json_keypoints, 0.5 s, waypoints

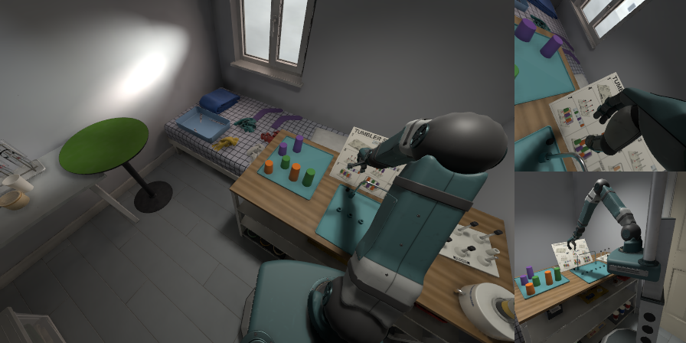R 631 -172 241, 8 -24 -97, 100 -2 9, 33, tips 15 23 124, 24 70 126, 7 71 125. Base. Camera 13 188 900, 60 12 -79, 20 -98 0
{"arm": {"points": [620.9, -143.2, 356.9, 604.6, -171.1, 238.4, 656.9, -172.3, 243.1], "thumb": [15.2, 22.9, 124.0], "index": [23.8, 70.4, 125.5], "middle": [6.6, 70.5, 125.2]}, "base": [0.0, 0.0, 0.000]}

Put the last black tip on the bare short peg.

{"arm": {"points": [621.1, -143.4, 235.0, 605.0, -171.2, 116.4, 657.2, -172.5, 121.3], "thumb": [15.3, 23.0, 124.0], "index": [23.8, 70.7, 125.7], "middle": [6.6, 71.1, 125.3]}, "base": [0.0, 0.0, 0.001]}
